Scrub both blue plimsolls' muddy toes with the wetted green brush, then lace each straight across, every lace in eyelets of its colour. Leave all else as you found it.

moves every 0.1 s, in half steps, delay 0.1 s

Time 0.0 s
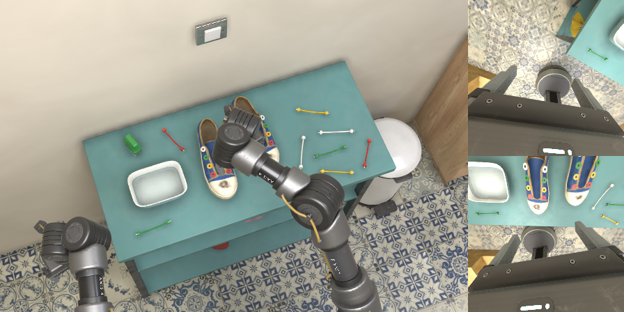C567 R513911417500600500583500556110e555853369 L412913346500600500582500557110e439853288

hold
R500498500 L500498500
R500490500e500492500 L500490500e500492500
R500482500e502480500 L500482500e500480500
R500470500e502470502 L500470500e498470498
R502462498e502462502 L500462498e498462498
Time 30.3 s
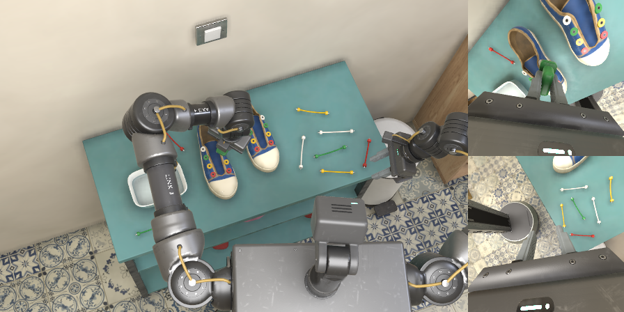C567 R605920416450587499498500600040e688835385 L499936440493599514591513460017e451840410

L385500519496442490500
L387516519496442490500
L387526519496444490500
L387536517496444492500e442528467
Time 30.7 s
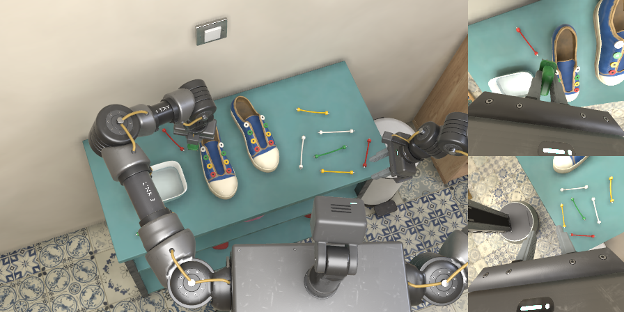C567 R605920416450587499498500600040e688835385 L479936444495599510600506493017e439842404

L389540517496444494500e455528472
L391540519496444494500e463530476
L393540519496444494500e469532479
L391540519496444494500e477534483
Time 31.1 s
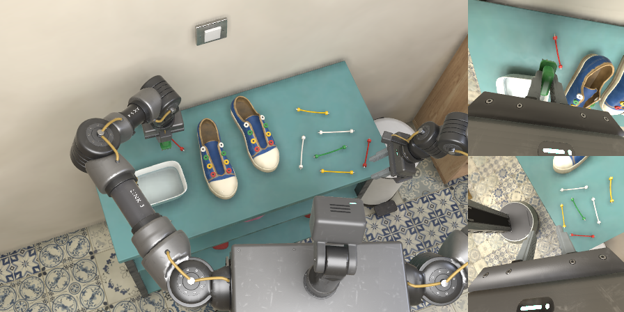C567 R605920416450587499498500600040e688835385 L455944447498600504594501535017e428849397

L393542517494446496500e490536494
L419548514496458496500e500538500
L446556508498472498500
L476552503
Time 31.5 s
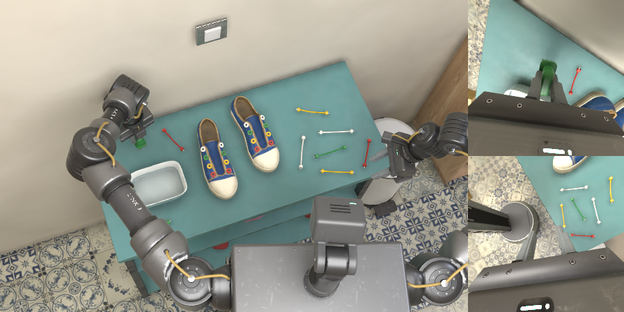C567 R605920416450587499498500600040e688835385 L436953450501600500578499563017e427856396

L492540502500496502500
L500530502
L500524500
L500516498
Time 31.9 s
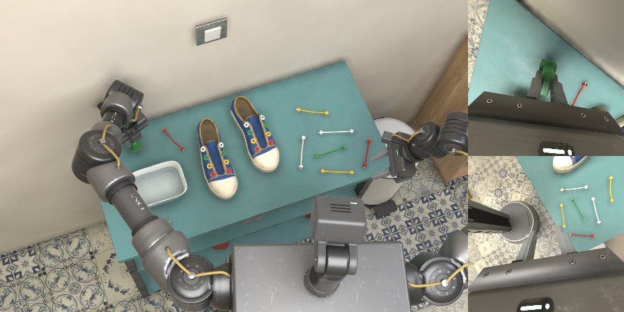C567 R605920416450587499498500600040e688835385 L434960451500600500575500566017e429861397

hold
hold
R500502500500498500500 L502502500500500498519
L502498500
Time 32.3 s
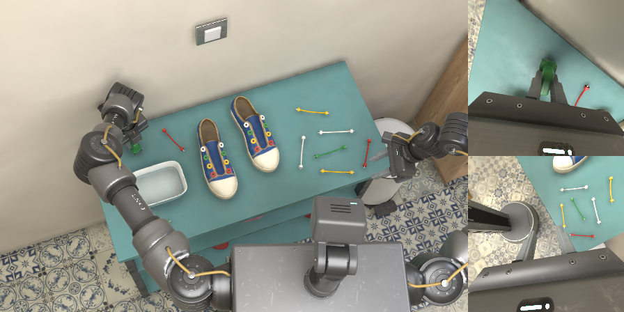C567 R605920416450587499498500600040e688835385 L434962450500600500575500566017e429862397

R500502502 L500478500
L500454500500502500500
L510432496500510498500
L521428485500522496500
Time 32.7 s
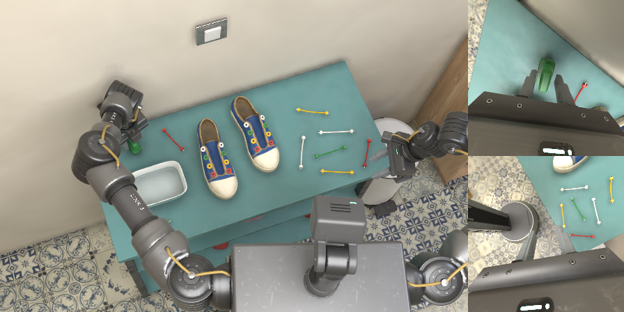C567 R605920416450587498497500600040e688835385 L434959451501600500576499565036e428859397

L537438474502542492500e473450477
L550456466503558486500
L560468457503566484500
L564468457505570484500
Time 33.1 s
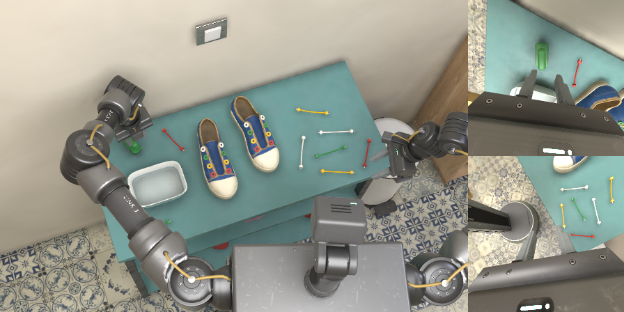C567 R605920416450587499497500600040e688835385 L441947447506600501589495545036e423851393

L564466457507572484500
L564468457509572484500
L564468457513570483500e479478475
L566468457515570483503
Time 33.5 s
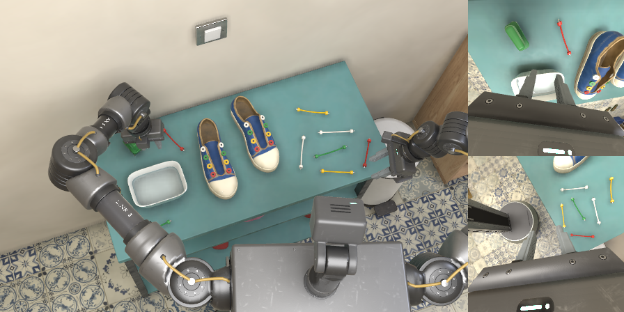C567 R605920416450587499497500600040e688835385 L453941438516599500599484499036e417847387

L564466455515570483500
L564466457517570483500
L564468457519568483500
L564468457521568483500e487488483
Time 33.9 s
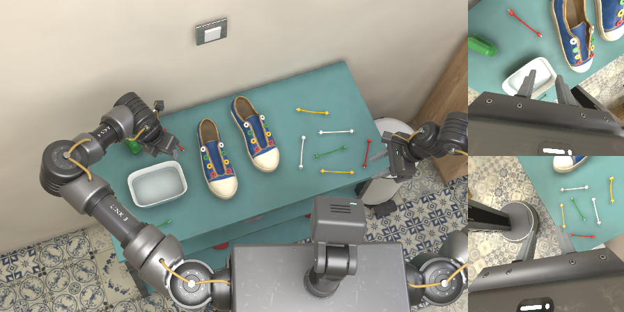C567 R605920416450587499497500600040e688835385 L466934430527596501584476452039e414843383

L564468457523568483500e489488484
L562466457525566483500e487490483
L564466457527566483500e491494486
L562466459529564485500
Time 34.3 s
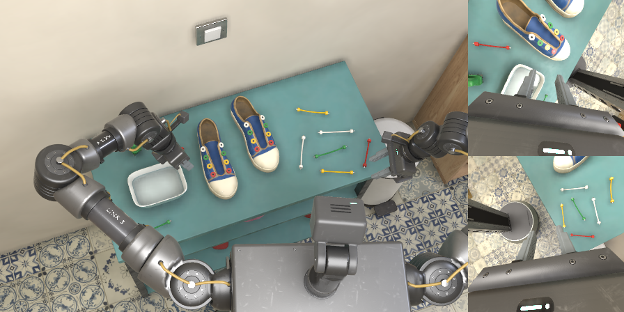C567 R605920416450587499497500600040e688835385 L478928422538593501552480417039e411841380

L556470461527558485500
L548474466525550487500
L537482476520536489500
L525488483514524493500
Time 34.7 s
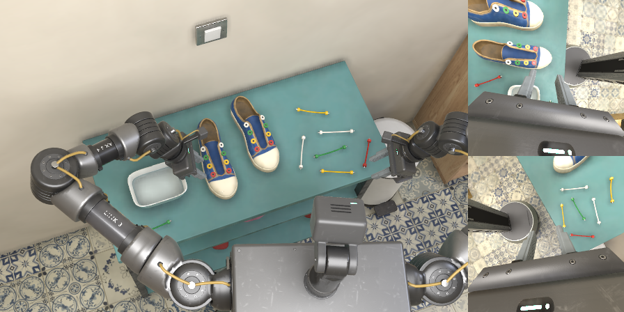C567 R605920416450587499497500600040e688835385 L490922414547588501514494401039e410841378

L514494491506512496500
hold
hold
hold
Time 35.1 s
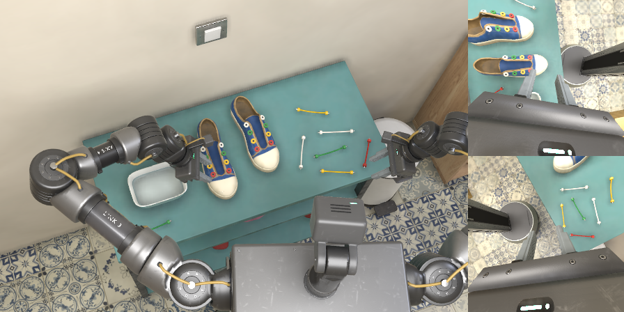C567 R605920416450587499497500600040e688835385 L493920412550587501502500400039e410841377

B500500505
B500500519
L498500500 B500500538
R496498500 L494500498 B500500553
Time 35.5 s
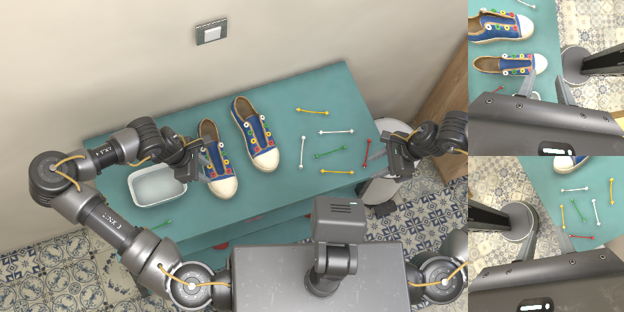C567 R603920417450586498495500600040e687835388 L491920411550587502504500400039e408841374

B500500557
B500500553
B500500538
B500500519
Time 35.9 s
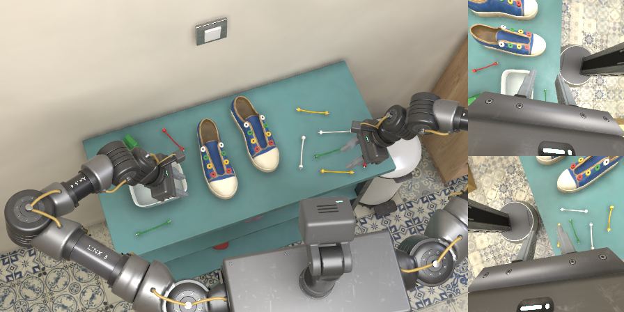C567 R585920423451587490479500598040e672835408 L475920400549587509520499402039e399841351

L506498502
R506502500 L506500504
hold
hold
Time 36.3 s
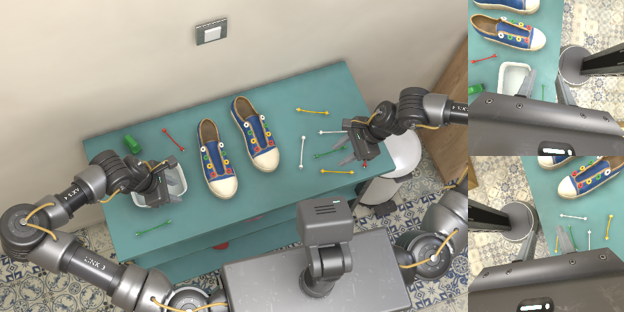C567 R581920425451587488476500597040e669835412 L472920398549587511523500403039e398841346

hold
hold
hold
hold
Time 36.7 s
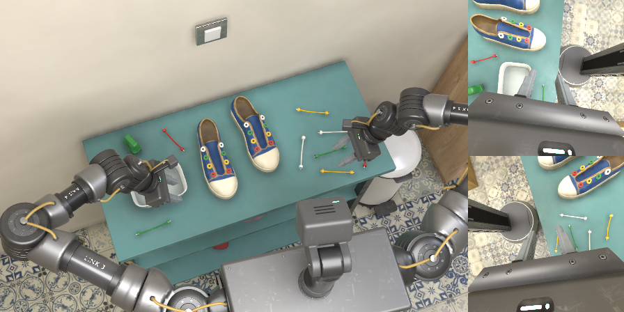C567 R581920424451587488476500597040e669835411 L472920398549587511523500403039e398841347

R480504501500500498500 L500500510494492502500
R454510502502500496497 L499500520488482505500
R424516503502500494500 L500502534482468507500
R408522506502498492497 L498504546476458507500
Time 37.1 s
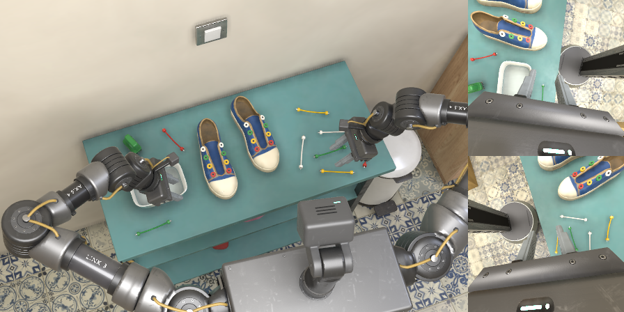C567 R576922424453587489476500597037e661835417 L473920400546588510530495405039e400840351

R396524507502498492500e383494561 L500504554472450509500
R392526505504498492500 L501502562470442511497
R394524505504500492500 L501500564473438513500
R392524503504500492496 L501502564473436515500e555482570
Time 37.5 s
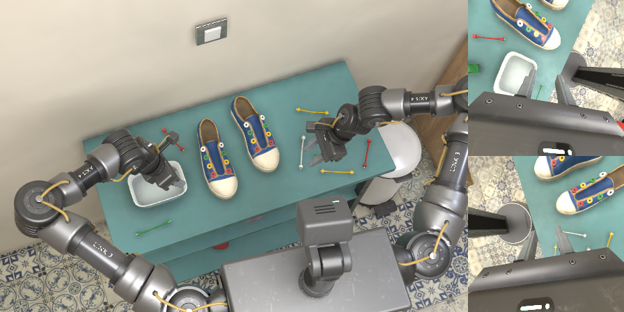C567 R559926425457590489475500597036e644835426 L472921410539592508557483420039e406838360

R394524505502500492500 L501512562475436515500e557486567
R392524505502498492500 L499526564477436515500e563498569
R394524507504498492500 L499548564481436515500
R392524505504498492497 L499564564481434515500
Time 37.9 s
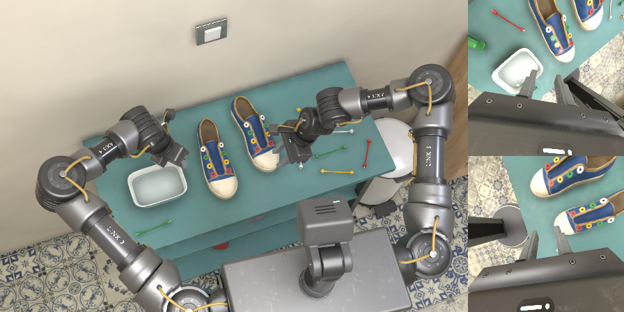C567 R536931426463593490474500597032e613837432 L472924424525597505589479459036e420837376

R396522505504500492500 L499580564483434517497
R404522504502500492500e385514489 L499588564485434517500
R424516503502500494500e407510486 L501592562489434517500
R446512502502500496500e433504487 L501592562491436516500
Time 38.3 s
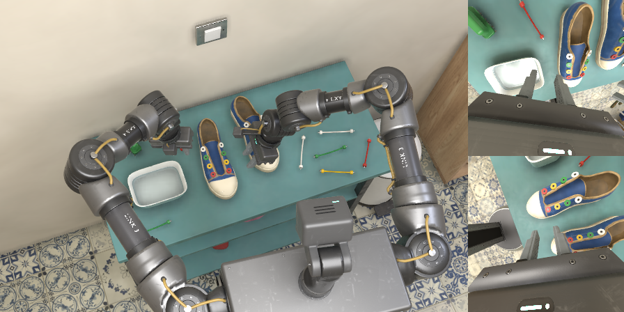C567 R518935427468594491474500597029e595840431 L472937434515599502599486498033e430845386

R474506501e470504493 L500582554495442516500
R492502500 L500568548497450516500
L500552536499462512500
L501536524498474508500
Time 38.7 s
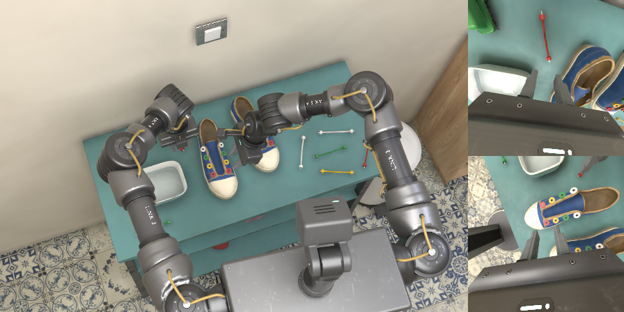C567 R511937427470595492474500596029e587841430 L472953445504600500593497537033e446857395

L499518512
L498506504
hold
hold
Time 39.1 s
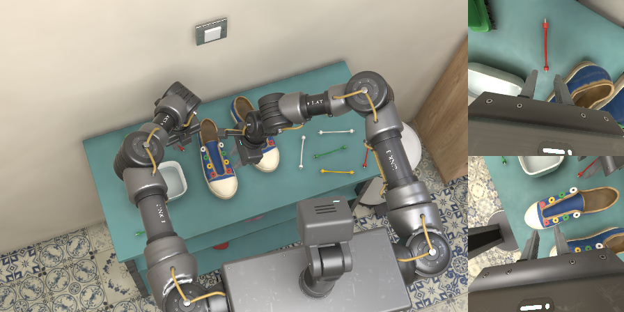C567 R511937427470595492474500597029e587841430 L472958449500600500588500548033e453862397

hold
L502516500500498500494
L502532502502498500491
L502542502
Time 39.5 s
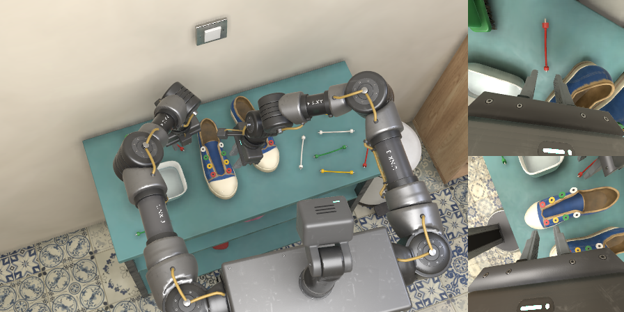C567 R511937427470595492474500597029e587841430 L472960448500600500588500548032e453864397

L500536504
L500530500
L500524500500500500476
hold
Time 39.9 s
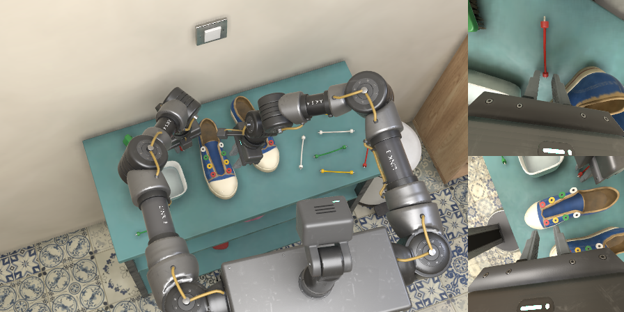C567 R511937427470595492474500597029e587841430 L472966449500600500588500548024e455868397

L500506500
hold
L500502500
L496484502
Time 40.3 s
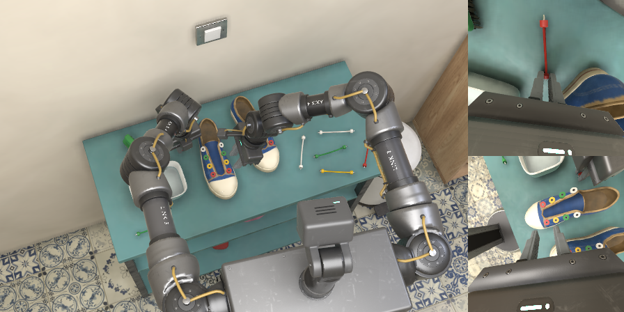C567 R511937427470595492474500597029e587841430 L472968449500600500587500548011e455869397

L494460506e490464500
L492428508500504498500
L496408504500510496500
L504396496504524492500
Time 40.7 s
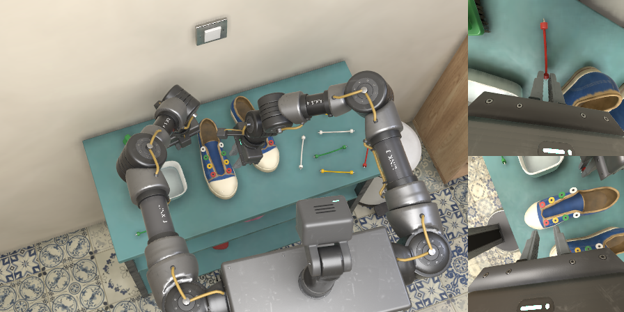C567 R511937428470595492474500597029e587841430 L471961450500600500588499548011e454863398

L513398485505540488500
L523404475507552482500
L529414467509558480500e438434467
L532418464513560479500
